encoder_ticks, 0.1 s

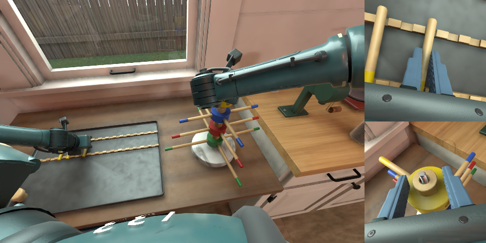R joints 112 -7 -121 89 52 -75 -63, 568 61 318, 86 -11 -50, -13 -99 -1, 46. L joints 71 84 -123 91 -154 24 92, 372 580 24, 45 27 -85, 51 -86 -1, 11. Torso joints 488. Base. Head 21 45. Camera 105 29 619, 66 25 -71, 36 -93 0
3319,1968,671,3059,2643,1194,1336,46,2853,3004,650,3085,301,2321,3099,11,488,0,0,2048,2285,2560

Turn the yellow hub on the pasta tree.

3321,1974,670,3068,2636,1202,1335,46,2862,3013,652,3094,316,2327,3078,0,488,0,0,2048,2284,2560
